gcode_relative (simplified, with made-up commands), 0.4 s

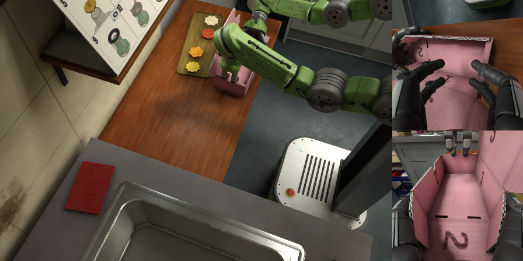R 514 -86 850, -1 95 -31, 100 2 0, 126, tips 18 -74 146, 18 69 146, -18 66 146, -18 -67 146. L 518 55 910, -2 -42 -91, 4 91 -42, 44, tips 18 30 147, 18 -30 146, -18 -31 146, -18 30 147. Base. Camera 342 874 1831, 19 -49 -85, -93 -37 0

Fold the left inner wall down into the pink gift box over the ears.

T1 G91 G1 X-0.4 Y0.0 Z0.3 A0.0 B0.0 C0.0 S125.0
T2 G91 G1 X-1.1 Y0.3 Z-19.0 A0.0 B0.0 C0.0 S44.2
T2 M100 (ring) 0.0 1.9 0.0
